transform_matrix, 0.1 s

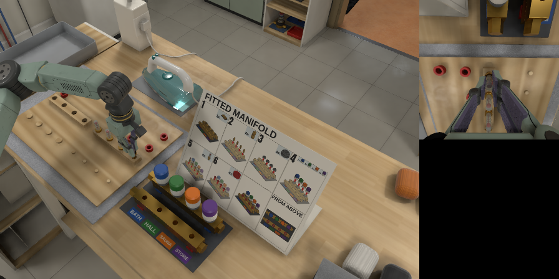R 652 -148 73, 0 0 -100, -100 -1 0, 12. Base. Camera 260 -825 981, 48 43 -76, 65 -76 -1
matrix: 0.011 -1.000 0.000 0.652 -1.000 -0.011 -0.004 -0.148 0.004 0.000 -1.000 0.073; gripper: 0.012
base: 0.000 0.000 0.000

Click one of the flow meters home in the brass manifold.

matrix: 0.010 -1.000 0.000 0.637 -1.000 -0.010 -0.004 -0.174 0.004 0.000 -1.000 0.098; gripper: 0.000
